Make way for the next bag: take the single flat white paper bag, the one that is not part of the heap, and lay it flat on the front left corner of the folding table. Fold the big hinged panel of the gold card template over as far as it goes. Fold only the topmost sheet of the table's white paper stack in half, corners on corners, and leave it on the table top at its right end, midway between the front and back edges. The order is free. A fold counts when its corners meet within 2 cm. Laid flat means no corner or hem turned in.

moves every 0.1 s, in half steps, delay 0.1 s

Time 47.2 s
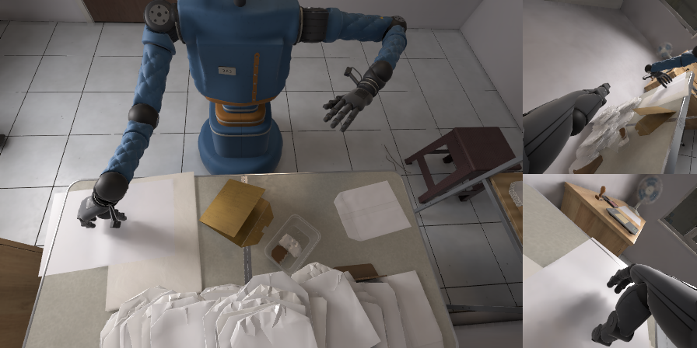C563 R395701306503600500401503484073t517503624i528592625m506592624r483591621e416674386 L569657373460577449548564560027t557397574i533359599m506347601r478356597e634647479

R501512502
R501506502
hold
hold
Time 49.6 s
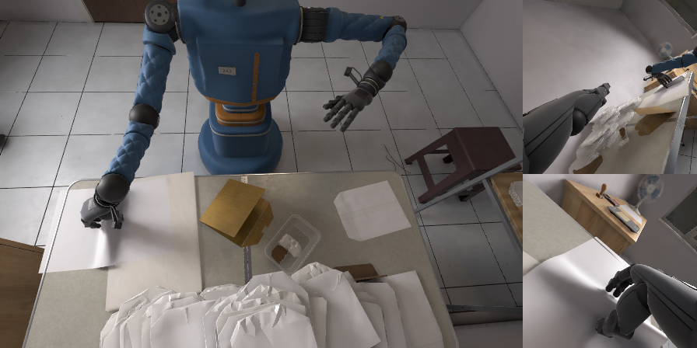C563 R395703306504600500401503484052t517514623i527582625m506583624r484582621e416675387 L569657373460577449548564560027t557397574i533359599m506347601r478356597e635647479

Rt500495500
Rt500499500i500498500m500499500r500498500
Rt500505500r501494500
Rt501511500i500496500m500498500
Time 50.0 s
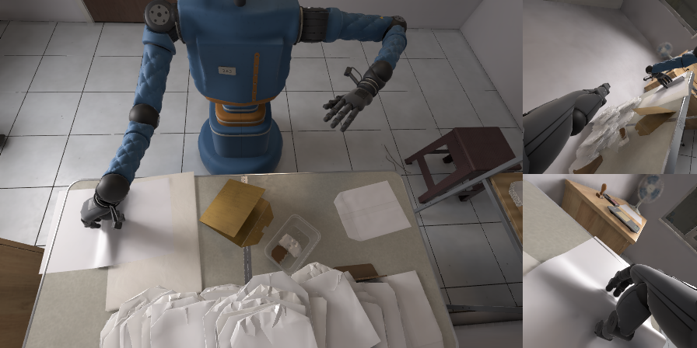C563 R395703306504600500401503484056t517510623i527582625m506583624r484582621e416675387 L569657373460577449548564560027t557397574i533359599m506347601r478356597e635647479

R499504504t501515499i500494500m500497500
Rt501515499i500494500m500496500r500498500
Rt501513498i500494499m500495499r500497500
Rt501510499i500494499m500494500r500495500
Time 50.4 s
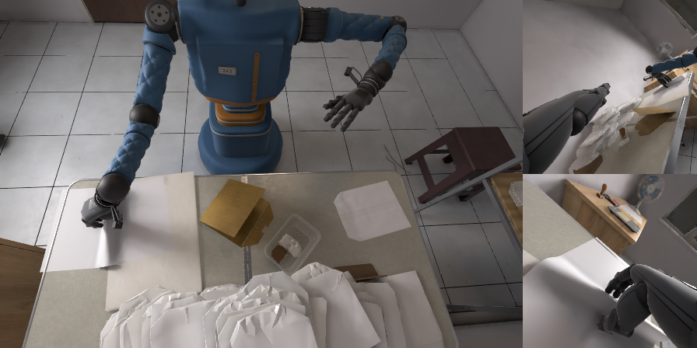C563 R395703306504600500401504484039t517522623i526576625m506579624r485577621e416675387 L569657373460576449548564560027t557397574i533359599m506347601r478356597e635647479

Rt501509499i500494499m500495500r500495500
R497504503t500507499i500495500m500496500r500495500
Rt500507499i500495500m500496500r500495500
Rt500506499m500496500r500496500
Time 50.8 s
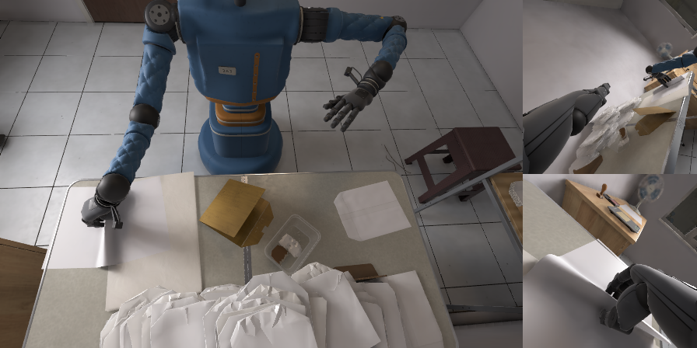C563 R395703306504600500401503484025t517530622i526569624m506573624r485571621e416675387 L569657373460576449548564560027t557397574i533359599m506347601r478356597e635647479

Rt500506499i500496499m500496499r500496500
Ri500496499m500496499r500496500
Rt500502500i500498500m500498500
Rt500499501i500501501r500498500
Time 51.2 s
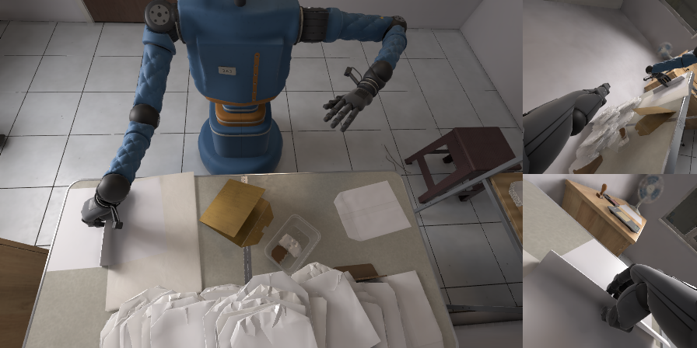C563 R395703306503600500401503484015t517535621i525564623m506568623r486566621e416675387 L569657373460577449548564560027t557397574i533359599m506347601r478356597e635647479

Rt500497502r500498500
Rt500496502
Rr500498500
Rm500499501r500498500
R499502504
R499490504t499495501r500501500
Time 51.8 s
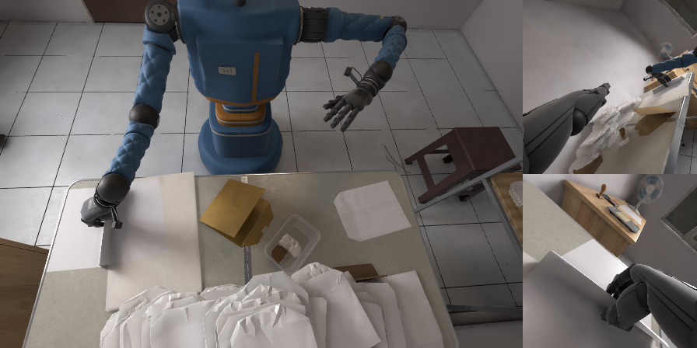C563 R395703306503600500401503484016t518534622i525566624m506568624r486562621e416675387 L569657373460577449548564560028t557397574i533359599m506347601r478356597e635647479

R501480504t499496501i500498500m500497500
R499470503t500501500i500499500m500499500r500499500
R499468503t501507498i500497499m500498499
R499470503t501513497i500495499m500497499
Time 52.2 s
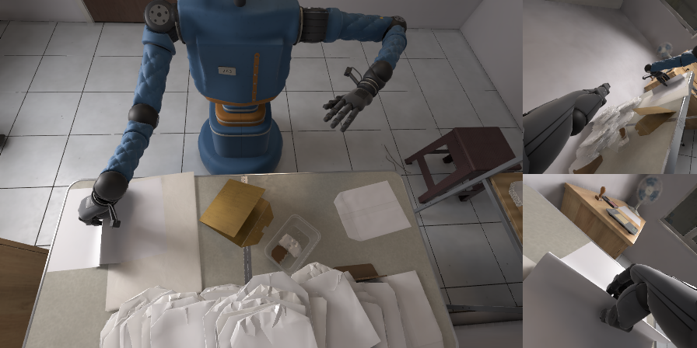C563 R395699306503600500401503484018t517531623i525565624m506566625r486562621e416674386 L569657373460577449548564560028t557397574i533359599m506347601r478356597e634647479

R499470503i500495499r500499500
R499470503
R499470503t500503499i500497499m500498499r500498500
R499468503t500502500m500498500
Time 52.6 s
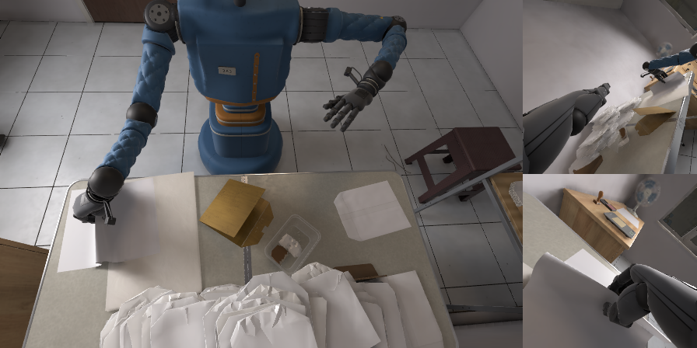C563 R395692306503600500401503484002t518543620i525559623m506562623r486561621e416670385 L569657373460577449548564560028t557397574i533359599m506347601r478356597e634647479

R498460501501500502500i500498500m500498500r500498500
R497442499499496509500t500502500
R494426496497490516500t500503499i500497500m500498500r500498500
R492420494496488520500m500498500r500498500
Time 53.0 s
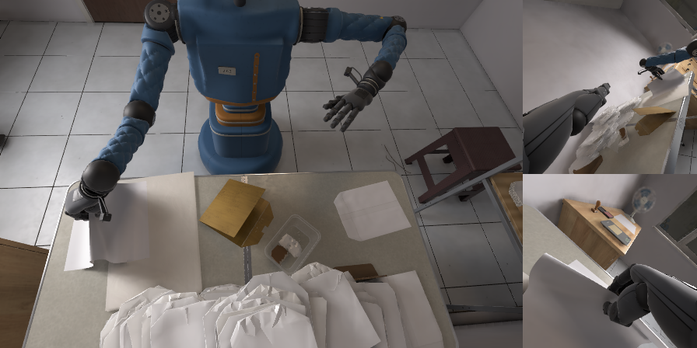C563 R394682305498600499402498481000t518543621i525559623m506561623r486559621e416667383 L569657373460577449548564560028t557397574i533359599m506347601r478356597e634647479

R494422494494488521500t500504499i500496499r500498500
R494434494492486521500m500498500r500498500e489482497 Li500499498
R493450490490482520500
R492468488488478521500i500496499m500498499r500498500 Li500498497
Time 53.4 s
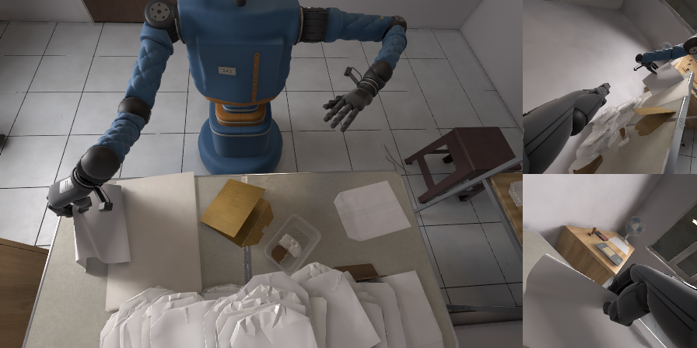C563 R392667303482598493406481472000t518543621i525558623m506559624r487557621e414662382 L569657373460576449548564560027t557397574i533359599m506347601r478356597e634646479

R492482488486476521500t501505498m500498499 Li500497497
R491490486486476521500
R491492486486474521500 Li500497497
R491494486485474519500 Li500498497
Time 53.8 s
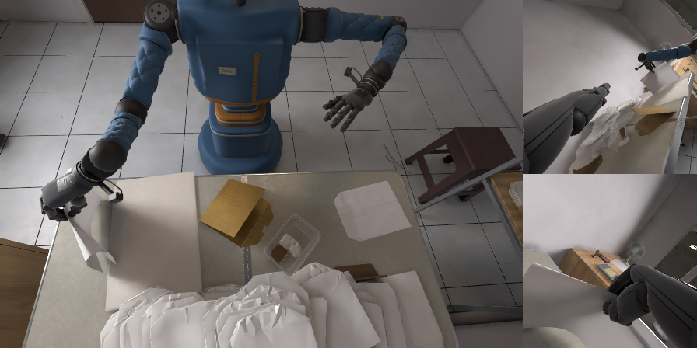C563 R390663299469593479417463458000t518543621i525558624m506559624r487555621e409667385 L569657373460577450548564560028t557397574i533357597m506347601r478356597e634646479

R491494486483476520500
R491494486484476522500
R491494484486474521500 Li500499498
R491494484485474519500 Li500499498
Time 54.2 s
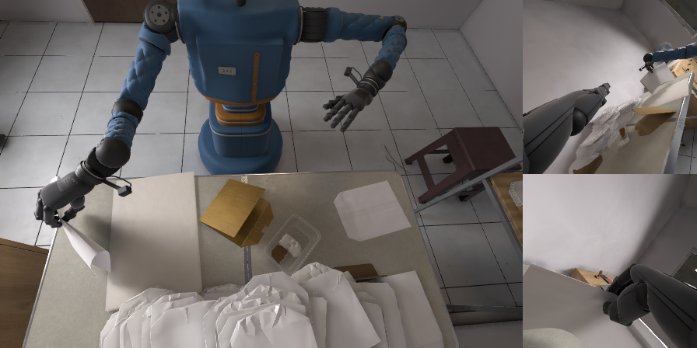C563 R388661295460583462434445449000t518543621i524558624m506559624r487555621e402673390 L569657373460577449548564560028t557397574i533358598m506347601r478356597e634646479

R491496484483474520500 Li500499498
R490500482483476520500
R489502480481476519500
R490502482478476516500
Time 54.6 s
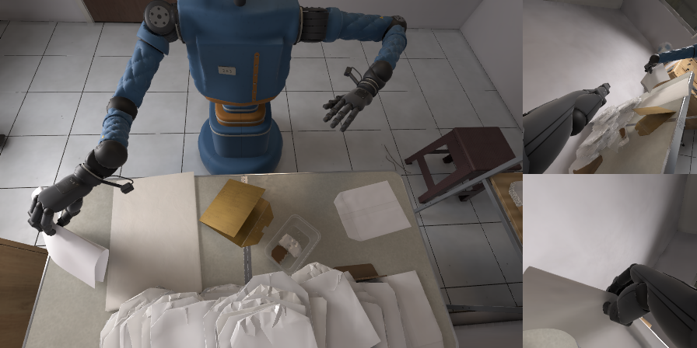C563 R386661290457571445455430445000t518543621i524558624m506559624r487555621e394677396 L569657373460577449548564560027t557397574i533360600m506347601r478356597e635646479

R490502482474478510500e471512526
R489502478471478509500
R488506476472478511500
R488506476472478511500
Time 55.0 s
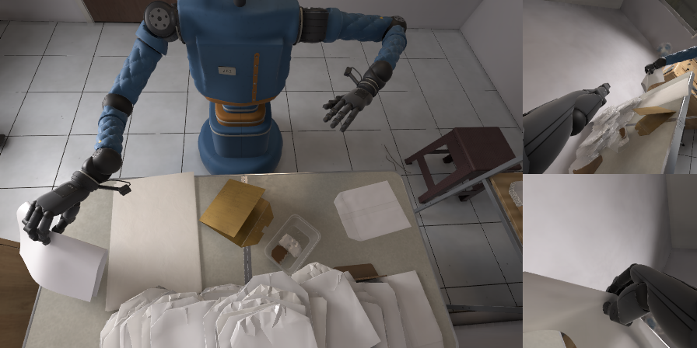C563 R384662284462554425471416454000t518543621i524558624m506559624r487555621e388680403 L569657373460577449548564560027t557397574i533360600m506347601r478356597e635647479

R489506478474478510500 L499498503
R491508480478480509500
R492506482477482507500i500496499e513502494
R495506483479484507500e505490490
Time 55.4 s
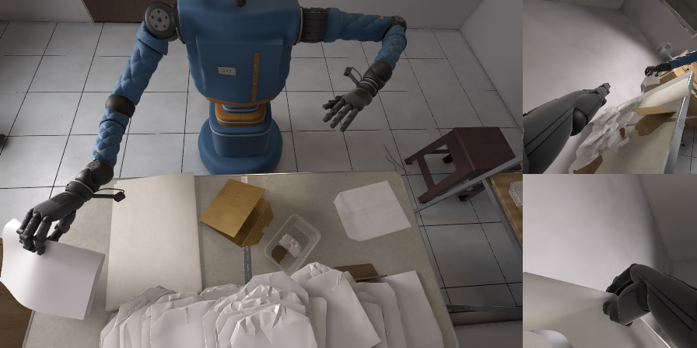C563 R382663278471536411484407467000t518543621i524558624m506559624r487555621e388684405 L569658373460577449548564560027t557397574i533360600m506347601r478356597e635647479

R493504483483486507500e499480484
R495504485483486505500e496470480
R494502489485488505500e498468480
R496498495489490504500e501474483
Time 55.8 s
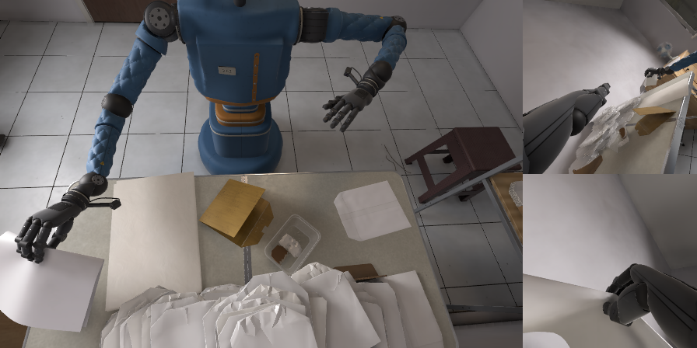C563 R381665273480523405492403478000t518543621i524557624m506559624r487555621e388680402 L569658373460577449548564560027t557397574i533360600m506347601r478356597e635647479

R499498496494494502500
R499496498494496502500
R499498498494496502500
R499500498496496501500
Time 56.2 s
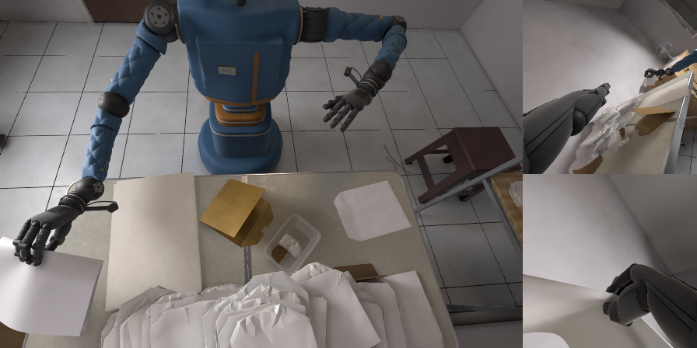C563 R381665272484517403495401483000t518543621i524557624m506559624r487555621e388675400 L569658373460577449548564560027t557397574i533360600m506347601r478356597e635646479

R499498498494496502500
R505500496494494502500e508474479
R515504493497492499500e507464475
R507502496497494499500e509458474
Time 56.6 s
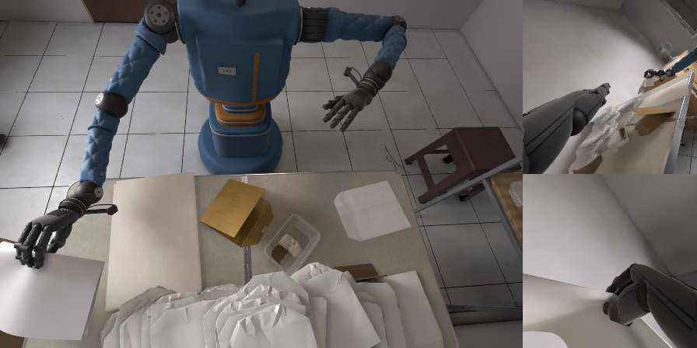C563 R382666270488513402497401487000t518543621i524557624m506559624r487555621e389672397 L569658373460577450548564560027t557397574i533360600m506347601r478356597e635647479

R490494503495498504500e509458476
R481488506e505472484
Re503490491
R501498504500500500500
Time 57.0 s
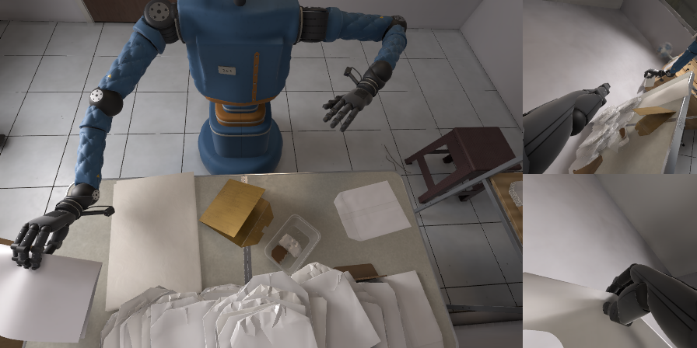C563 R380665270489511401498401489000t518543621i524557624m506559624r487555621e389664393 L569658373460577449548564560027t557397574i533360600m506347601r478356597e635646479

hold
hold
hold
hold
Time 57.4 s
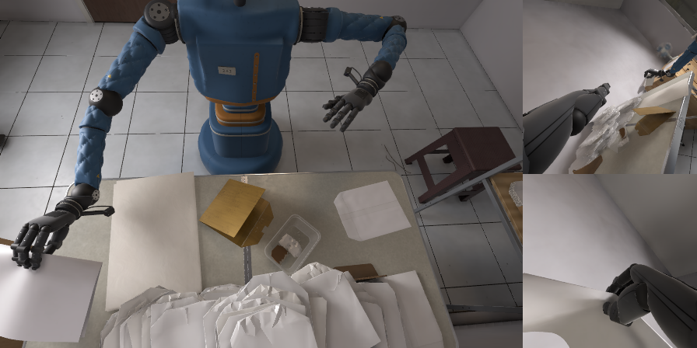C563 R380665270489511401498401489000t518543621i524557624m506559624r487555621e389663393 L569658373460577449548564560027t557397574i533360600m506347601r478356597e634646479

hold
hold
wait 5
R502516520502500499500
R503536537506500500500
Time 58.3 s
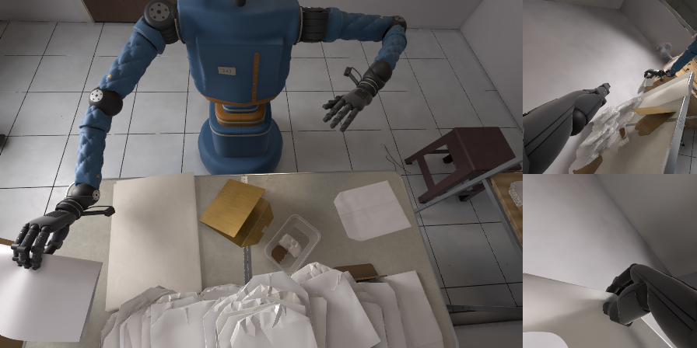C563 R380665270489511401498401489000t518543621i524557624m506559624r487555621e389663393 L569658373460577449548564560027t557397574i533360600m506347601r478356597e634646479

R501544544508500499500
R503542543510500499500
R505542541512500498500
R505542541514500498500
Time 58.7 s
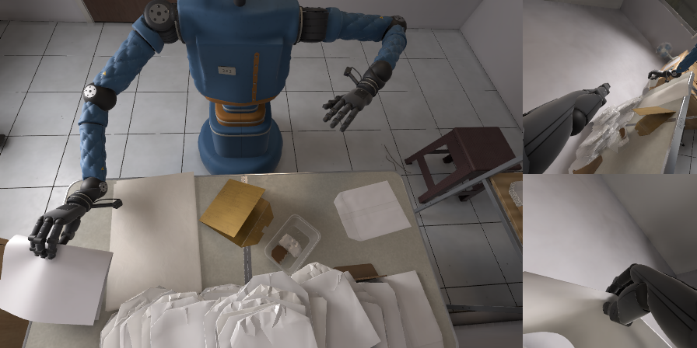C563 R381675278489517402498401483000t518543621i524557624m506559624r487555621e379667401 L569658373460577450548564560027t557397574i533360600m506347601r478356597e634646479

R504542539520500498500
R502540539527498498500
R504538539528498497500
R504538539531500498500e469482529
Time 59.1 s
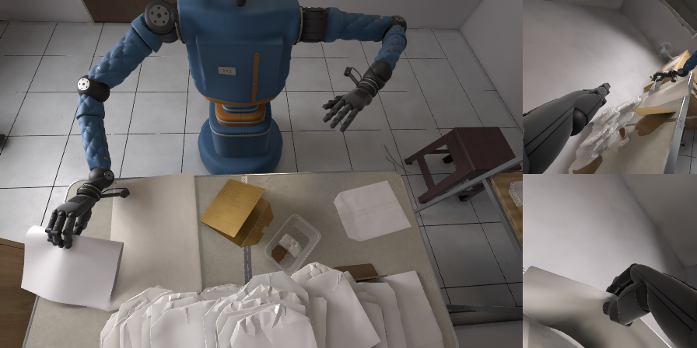C563 R382686287490532406496405468000t518543621i524558624m506559624r487555621e371667410 L569658373460577449548564560027t557397574i533360600m506347601r478356597e635646479

R505538534533500498500e474478523
R503538530532500496500
R503536528534500495500
R503532528532498496500
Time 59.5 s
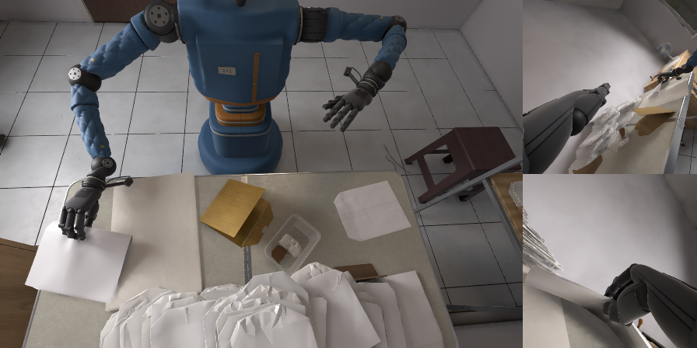C563 R383697295491557418493418443000t517543621i524558624m506559624r487555621e364662417 L569658373460577450548564560027t557397574i533360600m506347601r478356597e635647479

R504518518518498498500
R502506506506500500500
R501498502
hold
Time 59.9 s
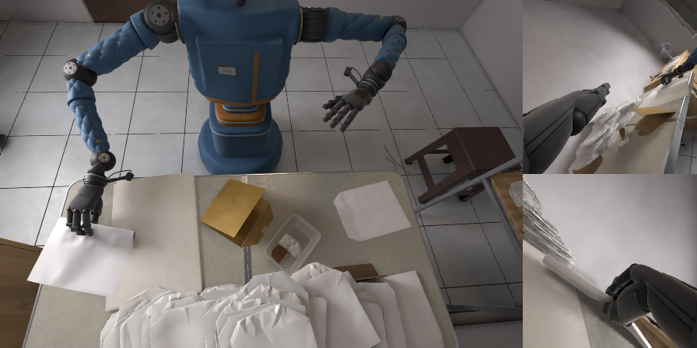C563 R383702298492567426492425434000t518543621i524558624m506559624r487555621e363661418 L569658373460577449548564560027t557397574i533359600m506347601r478356597e635647479

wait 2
R501496502
R501494502t500502500i500497499m500499500r500501500
Rt500494501i500501500m500502500r500505500
R499494503t499487502i501506501m500506501r499509500
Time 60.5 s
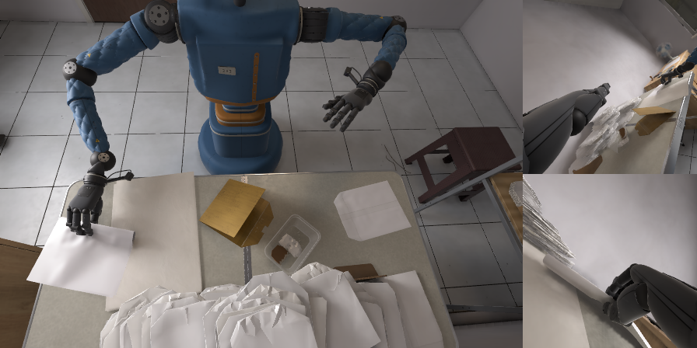C563 R383701298492567426493425434000t517543621i524558624m506559624r487556621e363660418 L569658373460577449548564560027t557397574i533359599m506347601r478356597e635647479

R499494504t499489502i500504501m500503501r500505500
R501492504t500488502i501508501m500507501r499508500
Rt500496501i500503500m500502500r500502500
R499494503t500493500i501507500m500507500r499507500
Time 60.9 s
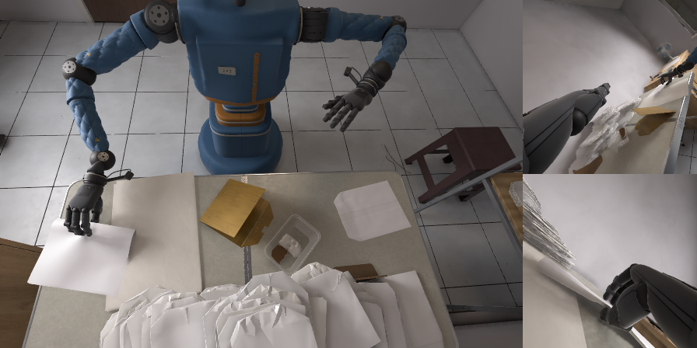C563 R383700299492567426492425434016t517530624i525563625m506564625r486563621e362660419 L569658373460577449548564560027t557397574i533359599m506347601r478356597e635647479

R498492507t500499500i500501500m500501500r500501500
R502484527t500494500i501505500m500505500r499506500
R505474549t500499500i500501500m500501500r500501500
R506470557t500493500i501507500m500506500r499506500
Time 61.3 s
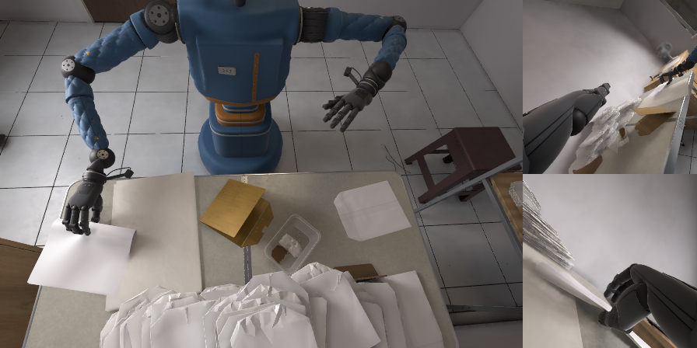C563 R384699301492567426492425434026t517525624i525568625m506568625r486568621e361659421 L569658373460577450548564560027t557397574i533359599m506347601r478356597e635647479

R506470557t500499500i500501500m500501500r500501500
R504474551502498499500t500494500i501506500m500506500r499506500
R499478542503496501500t500499500i500501500m500501500r500501500
R491484524507486502500t500493500i501506500m500506500r499506500
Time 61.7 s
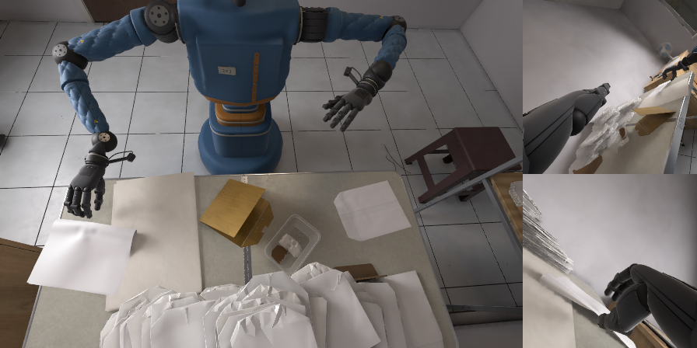C563 R385693313492567426493426433035t517521624i526572625m506573625r485573621e355653430 L569658373460577449548564560027t557397574i533359599m506347601r478356597e635647479

R484488509514474504500t500499500i500501500m500501500r500501500
R477490501516470505500t500494500i501506500m500506500r499506500 Li500497497
R476494497516470505500t500499500i500501500m500501500r500501500
R475496495516470505500t500493500i501506500m500506500r499506500
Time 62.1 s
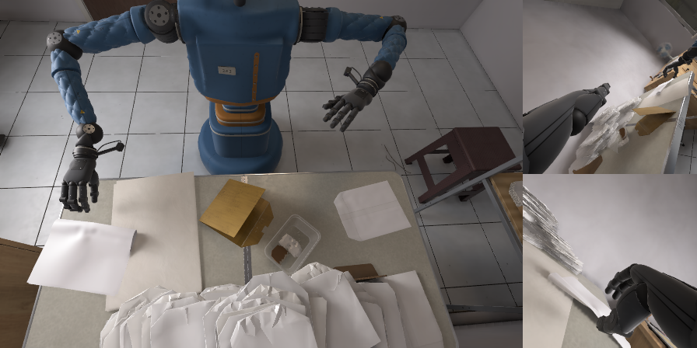C563 R382691316502573432506432427044t517517624i526577625m506577625r485577621e353648435 L569658373460577449548564560028t557397574i533359598m506347601r478356597e635646479

R475496495516470505500t500498500i500501500m500501500r500501500 Li500499498
R478494497516470503500t500494500i501506500m500506500r499506500 Li500500499
R478494497514470504500t500498500i500502500m500502500r500502500e508504479 Li500501500
R478496497516470505500t500493500i501507500m500507500r499507500e512512467
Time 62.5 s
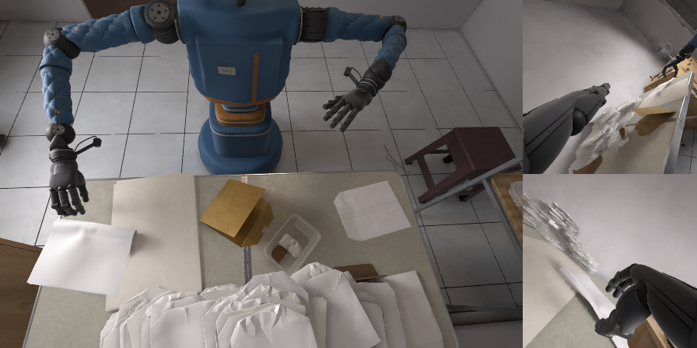C563 R377691315513581443526442423053t517512624i527581625m506581625r484582621e353645434 L569658373460577449548564560029t557397574i533357596m506347601r478356597e635646479

R478500497519470507500t500498500i500502500m500502500r500502500
R477494495516470505500t500493500i501507500m500507500r499507500
R477494495514470506500t500496500i500503500m500504500r500503500
R479494494514470506500t500493500i501507500m500507500r499507500
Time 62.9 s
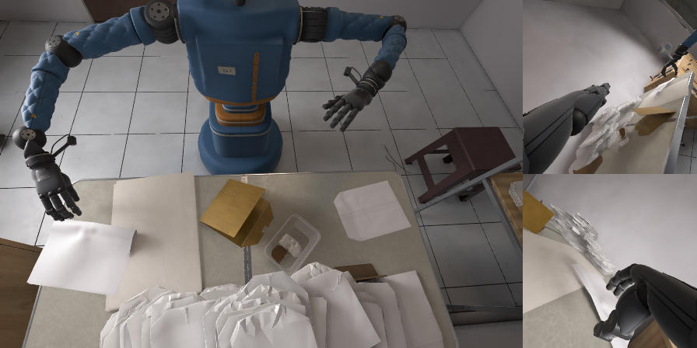C563 R372691314521588458546453425064t516507624i527587625m506587625r484587621e356647426 L569658373460577449548564560028t557397574i533358596m506347601r478356597e635646479

R482496497516474505500
R490496501511484503500
hold
hold
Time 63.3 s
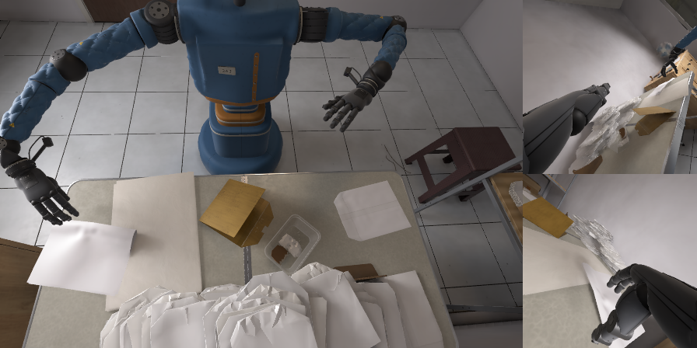C563 R368690314525593472561462431077t516500624i528594625m506593625r483594621e363648413 L569658373460577450548564560028t557397574i533358596m506347601r478356597e635646479

hold
hold
hold
R503496501
R504496501
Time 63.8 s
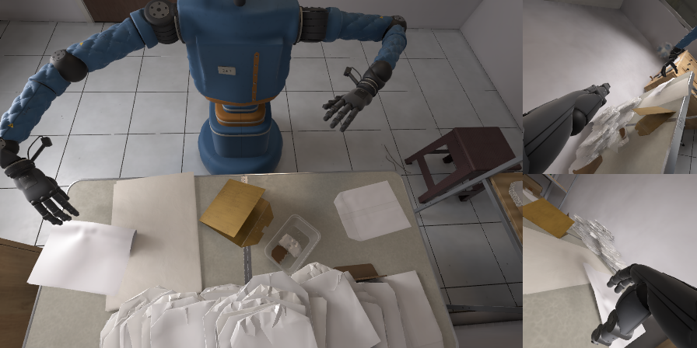C563 R368690314525593472561462431078t516500624i528594625m506594625r483594621e363648413 L569658373460577449548564560028t557397574i533358596m506347601r478356597e635646479

hold
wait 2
Rt505502500i500503499m500501500
Rt532520500i502516495m500510500r500504499
Rt554547487i503530488m500525498r498517497
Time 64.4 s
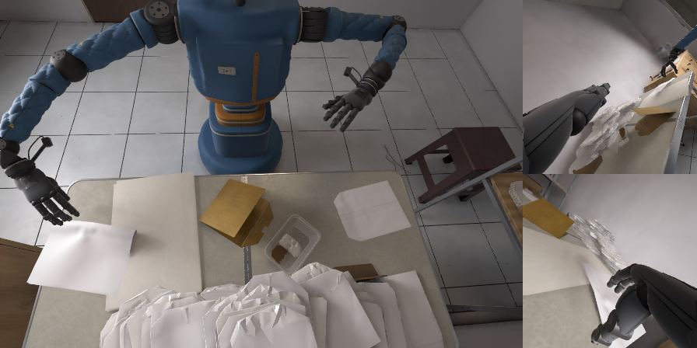C563 R369690313525593472561462431078t517500624i528594625m506594625r483594621e363648413 L569658373460577449548564560028t557397574i533358596m506347601r478356597e635646479

Rt551570469i504538479m500545487r497528492
Rt518578454i504532477m500542482r496537483
Rt488561461m500527484r497528484
Rm500512489r498516488
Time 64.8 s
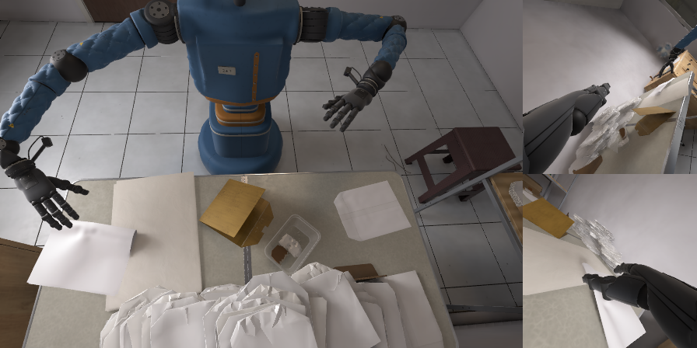C563 R369690313525593472561462431051t580568596i532634605m506638615r480623613e363648413 L569658373460577449548564560028t557397574i533358596m506347601r478356597e635646479

Ri500503497m500508492r499508493
Rr499506495
R504514501500504500500t497502500r499505495
R510546499501512502500
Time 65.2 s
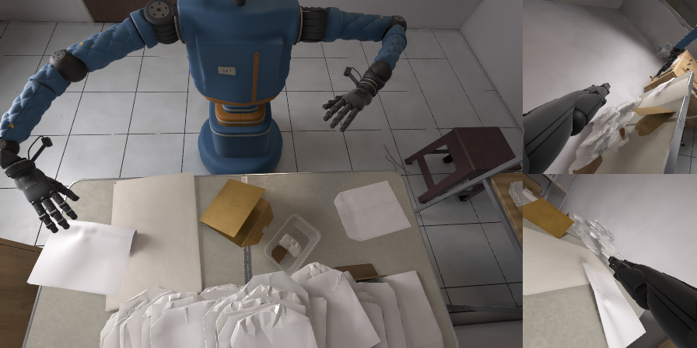C563 R369691313525593472561462430029t560602574i533643597m506652602r478643599e363648413 L569658373460577449548564560028t557397574i533358596m506347601r478356597e635646479

R512568498501518502500r500501499
R512572498501520502500t501500500
R512564498503518501500t501500500
R510554499501514502500
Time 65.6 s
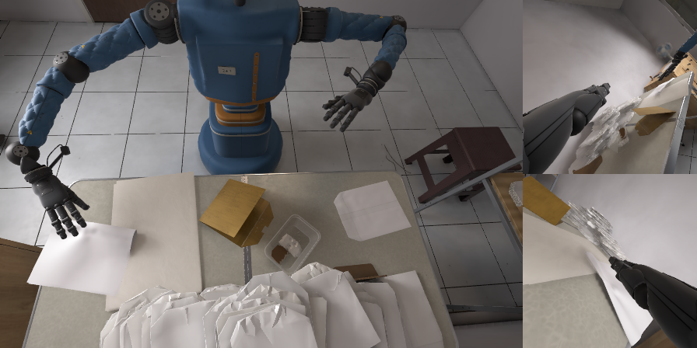C563 R371706312520593470552464422029t560603574i533643597m506653601r478645597e362653416 L569658373460577450548564560028t557397574i533358596m506347601r478356597e635646479

R506544500500508500500
R503534501t499500500
R501528502t498501500
R501528504
